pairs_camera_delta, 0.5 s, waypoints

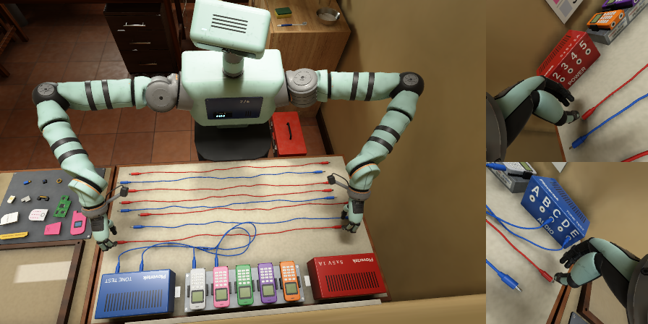R -401 234 802, -3 50 86, 8 86 -50, 19, tips 13 24 104, 20 55 106, 6 55 105. L 335 197 856, -4 51 86, -8 -86 50, 18, tips 13 -24 104, 20 -55 105, 5 -55 105. Base. Camera 892, 4 -51 -86

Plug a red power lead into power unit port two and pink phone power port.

R: position x=-2 y=+29 z=+50 rotation rx=-0.4 ry=-0.2 rz=+0.1 thumb thumb_x=+0 thumb_y=-1 thumb_z=+0 index index_x=+0 index_y=+0 index_z=+0 middle middle_x=+0 middle_y=+0 middle_z=+0 | L: position x=-1 y=+28 z=+50 grip=+1 thumb thumb_x=+0 thumb_y=+0 thumb_z=+0 index index_x=+0 index_y=+0 index_z=+0 middle middle_x=+0 middle_y=+0 middle_z=+0 | base forward=+0 left=+0 turn_left=+0.0
